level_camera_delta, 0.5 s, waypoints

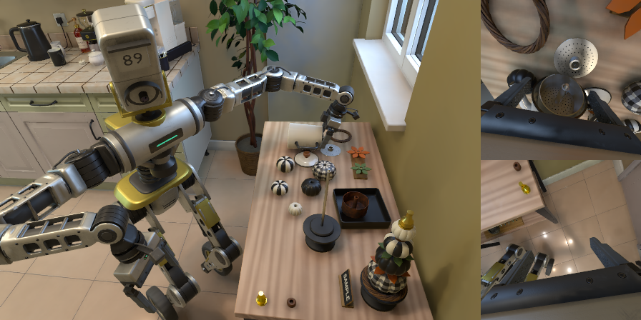R -237 667 392, 29 96 -8, -27 0 -96, 108. L 289 776 1096, -31 95 7, -20 0 -98, 110. Base. Camera 831, -5 62 78, 100 8 0

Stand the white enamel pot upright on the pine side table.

L500500500500500500494
